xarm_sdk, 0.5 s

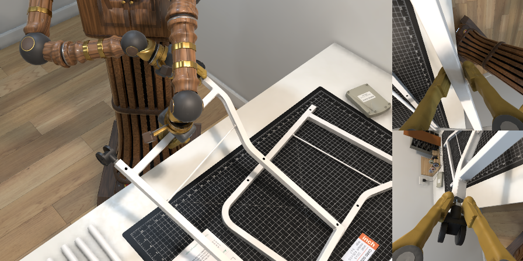R 353 228 1007, 4 86 -50, 11 -50 -86, 15. L 563 157 977, -30 -25 -92, -53 -76 38, 18. Camera 1299 252 1878, -65 -2 -76, -5 100 1
right.set_servo_cartesian([353.4, 228.0, 1007.2, -120.3, -6.4, 1.1])
right.set_gripper_position(126)
left.set_servo_cartesian([562.9, 156.6, 977.1, 157.7, 5.5, -37.4])
left.set_gripper_position(153)

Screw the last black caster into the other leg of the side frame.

right.set_servo_cartesian([352.0, 224.6, 997.9, -98.2, 37.4, -14.5])
right.set_gripper_position(77)
left.set_servo_cartesian([561.6, 156.8, 978.5, 157.6, 5.5, -38.0])
left.set_gripper_position(3)
